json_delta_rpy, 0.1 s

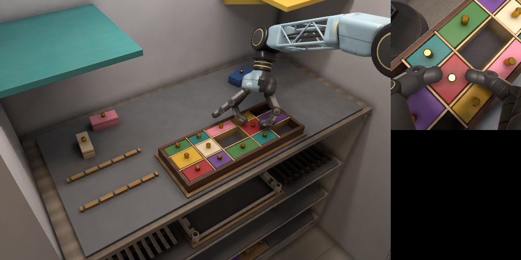R 688 -152 73, -24 56 -79, 91 42 2, 34, tips 0 -33 159, 30 122 159, 0 24 160, -30 125 156. Camera 316 611 793, 46 -58 -67, -78 -63 0

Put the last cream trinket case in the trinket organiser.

{"arm": {"position": {"x": 14.2, "y": 13.7, "z": 4.2}, "rotation": {"roll": 0.4, "pitch": 0.0, "yaw": -4.0}, "grip": 0.19, "thumb": {"thumb_x": 0.0, "thumb_y": 2.9, "thumb_z": -0.5}, "index": {"index_x": 0.0, "index_y": 0.9, "index_z": -1.1}}}
